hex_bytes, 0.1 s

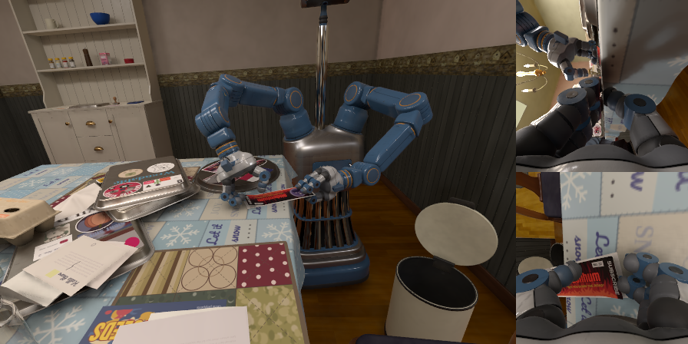R -40 298 580, 40 86 -33, -90 44 5, 45, tips 0 -35 108, 15 33 109, -18 31 109. L 121 329 647, -93 3 -36, 3 100 1, 0, tips 0 10 115, 15 -7 119, -15 -7 119. Camera 1092, -2 38 93, 100 6 0

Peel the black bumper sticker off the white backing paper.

8127F97E18008008009E98008008008008008007F980E804800800800800800800FFF800800800800800800800800800
